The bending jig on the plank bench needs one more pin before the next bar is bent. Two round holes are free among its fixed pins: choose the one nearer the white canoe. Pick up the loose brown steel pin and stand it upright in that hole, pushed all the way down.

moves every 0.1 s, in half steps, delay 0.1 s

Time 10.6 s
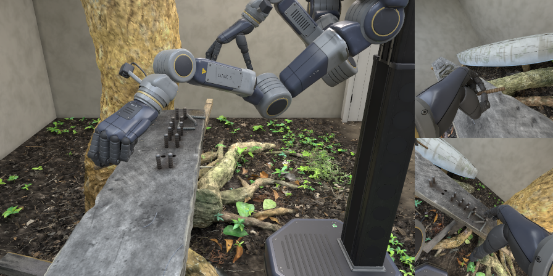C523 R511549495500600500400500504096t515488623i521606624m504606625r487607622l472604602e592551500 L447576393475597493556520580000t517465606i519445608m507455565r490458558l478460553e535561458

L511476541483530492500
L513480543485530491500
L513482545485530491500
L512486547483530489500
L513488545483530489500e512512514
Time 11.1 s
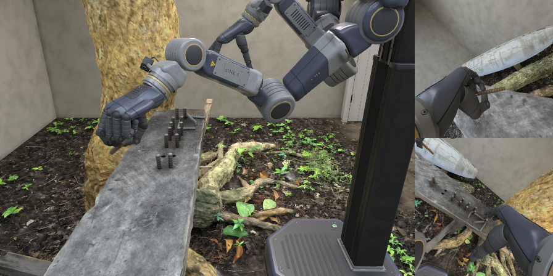C523 R511549495500600500400500504096t515488623i521606624m504606625r487607622l472604602e592551500 L450571403481597484577525558000t517465606i519445608m507455565r490458558l478460553e539565462

L515490547485530491500
L513494548485528491500
L513496548483528489500
L513498548483530489500
L515500547485530491500
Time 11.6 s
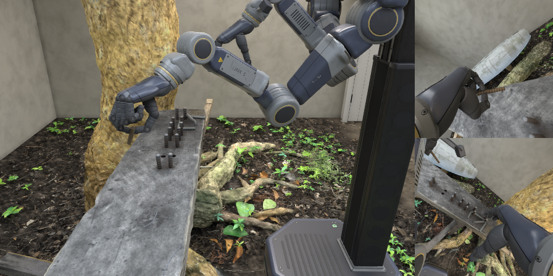C523 R511549495500600500400500504096t515488623i521606624m504606625r487607622l472604602e592551500 L453569414484595474591525533000t517465606i519445608m507455565r490458558l478460553e543569465

L513502545485530491500
L513504545483528489500
L513506545483528489500
L514510544483530489500
L514512541483530489500
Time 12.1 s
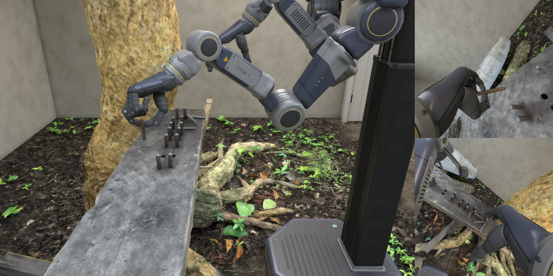C523 R511549495500600500400500504096t515488623i521606624m504606625r487607622l472604602e592551500 L456570426484591463598518502000t517465606i519445608m507455565r490458558l478460553e548573466

L514514541485528491500
L512516540485528491500
L510518536483528489500
L510518533483528489500
L511520531483528489500
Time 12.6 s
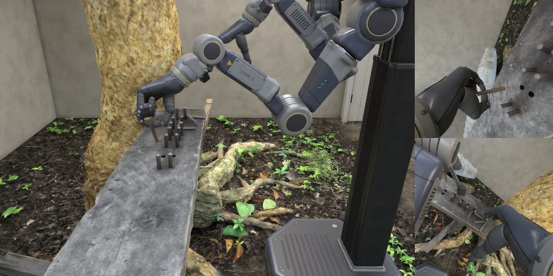C523 R511549495500600500400500504096t515488623i521606624m504606625r487607622l472604602e592551500 L459574437481586453596506472000t517465606i519445608m507455565r490458558l478460553e552577466

L509518525486524489500
L507514518489520491500
L506510512494514495500
L504506508497508498500
L504502505497504500500
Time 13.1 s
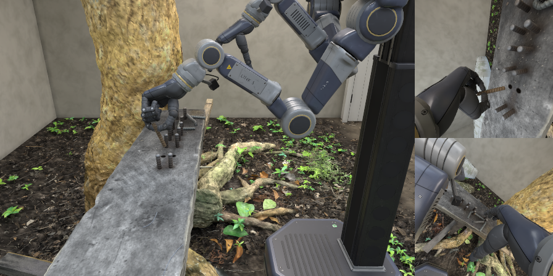C523 R511549495500600500400500504096t515488623i521606624m504606625r487607622l472604602e592551500 L461579443477581446586492450000t517465606i519445608m507455565r490458558l478460553e555578465

hold
L502498501500500500500
hold
L502498501
L503504502501500498500
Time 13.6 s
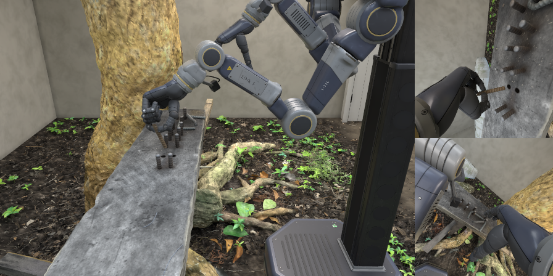C523 R511549495500600500400500504096t515488623i521606624m504606625r487607622l472604602e592551500 L461580444476581446586491449000t517465606i519445608m507455565r490458558l478460553e555579465

L505512504
L503514502
L502514501
L502512501
L500510500
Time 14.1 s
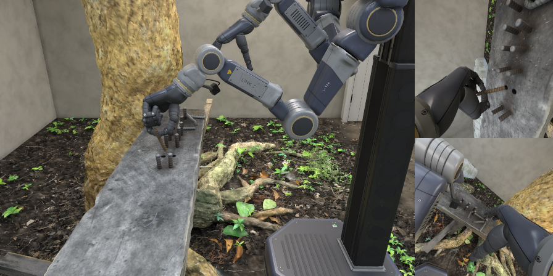C523 R511549495500600500400500504096t515488623i521606624m504606625r487607622l472604602e592551500 L461583444477581446585491449000t517465606i519445608m507455565r490458558l478460553e557579465

L498506499
L497504498
L497502498
L497502498
L498502499
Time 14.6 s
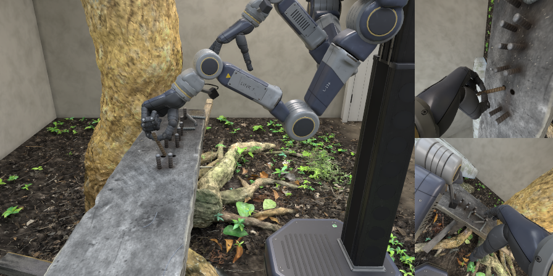C523 R511549495500600500400500504096t515488623i521606624m504606625r487607622l472604602e592551500 L460586443477581446585491449000t517465606i519445608m507455565r490458558l478460553e557580465

L498502499
hold
hold
hold
L506498505497500508500t501497498
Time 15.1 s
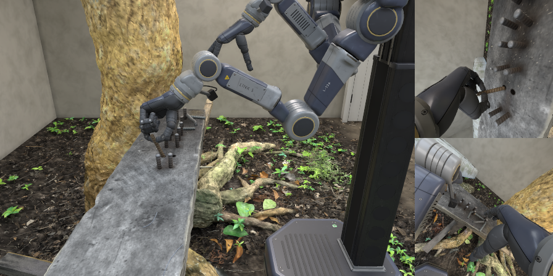C523 R511549495500600500400500504096t515488623i521606624m504606625r487607622l472604602e592551500 L459586442477581446585491449000t517465606i519445608m507455565r490458558l478460553e557580464

L511500509492500514500t501496498i500504498r500500499
L514502511489500517500i500505498m500500499l500499499
L514504511489500517500
L514506511492500517500t501495498r500499499
L513508510496500515500t501494498i501506497m500500499r500499499
